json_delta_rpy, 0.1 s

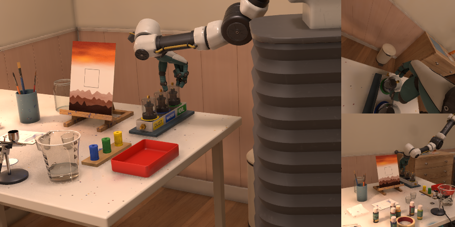R 390 -524 842, 0 0 -100, -67 -74 0, 48, tips 15 15 124, 24 79 125, 6 78 125, -10 40 66, -21 39 59. Base. Camera 205 1306 1338, 10 -95 -31, -99 -9 -6

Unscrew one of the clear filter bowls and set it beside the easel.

{"arm": {"position": {"x": 0.4, "y": 0.0, "z": -0.5}, "rotation": {"roll": 0.0, "pitch": 0.0, "yaw": 6.3}, "grip": 0.40, "thumb": {"thumb_x": 0.0, "thumb_y": 1.2, "thumb_z": 0.0}, "index": {"index_x": 0.0, "index_y": -1.5, "index_z": 0.0}, "middle": {"middle_x": 0.0, "middle_y": -1.4, "middle_z": 0.0}}}
